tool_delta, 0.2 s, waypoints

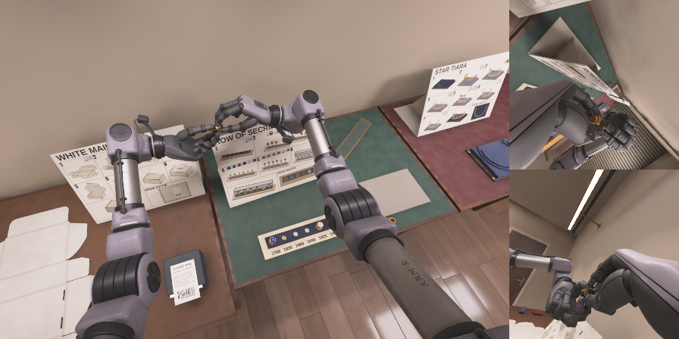R -91 500 427, -89 39 -25, -43 -89 17, 12, tips 14 33 124, 22 61 125, 5 59 125, -12 44 55, -28 41 51. L -118 510 420, 89 -38 25, -35 -92 -17, 14, tips 15 -33 124, 22 -63 125, 5 -61 125, -11 -40 60, -27 -38 55. Base. Head -17 60. Camera 877, 0 87 50, 100 0 0

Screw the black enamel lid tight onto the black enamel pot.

R500500500499499510488t503514496i499492497m500495498r500500500l500500500 L500500500500500508486t501489497i500505499m500504498r500499497l500499498 B500500500
